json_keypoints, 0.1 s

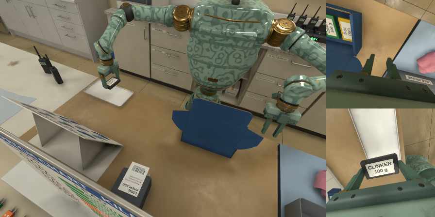R 362 -554 123, -1 -1 -100, -98 19 1, 94. L 485 264 158, 26 -3 -97, 7 100 -1, 35. Base. Camera 1026 -59 717, -67 -18 -72, -30 95 4
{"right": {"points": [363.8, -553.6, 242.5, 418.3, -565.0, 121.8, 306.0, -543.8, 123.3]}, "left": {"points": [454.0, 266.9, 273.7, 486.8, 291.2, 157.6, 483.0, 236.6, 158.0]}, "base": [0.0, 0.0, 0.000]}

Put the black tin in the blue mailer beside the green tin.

{"right": {"points": [379.0, -488.8, 244.1, 428.5, -497.4, 123.2, 325.4, -479.3, 125.0]}, "left": {"points": [454.0, 267.1, 273.7, 486.9, 291.5, 157.6, 483.0, 236.4, 158.0]}}
